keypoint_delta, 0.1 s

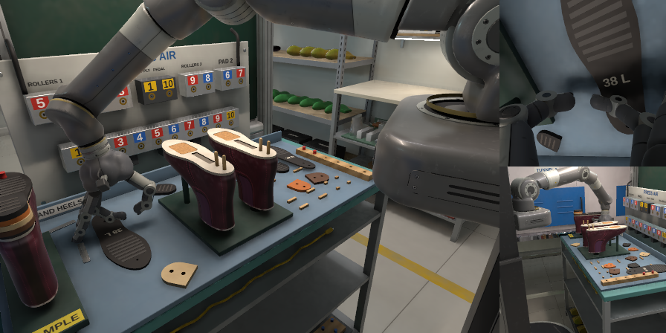R -299 436 662, 23 97 7, -93 24 -27, 20, tips 0 -23 157, 30 123 159, 0 21 160, -30 124 157. Base. Camera 479, -1 42 91, 100 2 0

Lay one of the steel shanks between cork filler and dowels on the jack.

R506501492503499501495501498t500500500i500502498r500500500 B500500500
